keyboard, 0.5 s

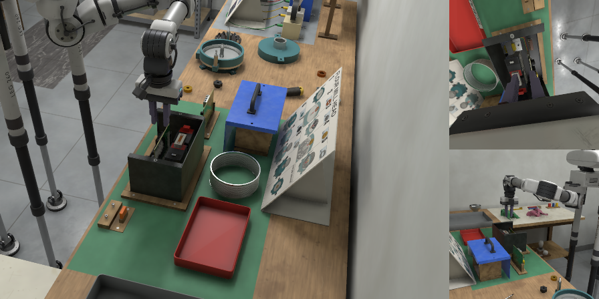R -121 752 1011, 1 100 0, -97 1 23, 23. Base. Camera 967, 4 64 77, 100 -7 0

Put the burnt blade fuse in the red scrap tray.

> a36 f46 s29
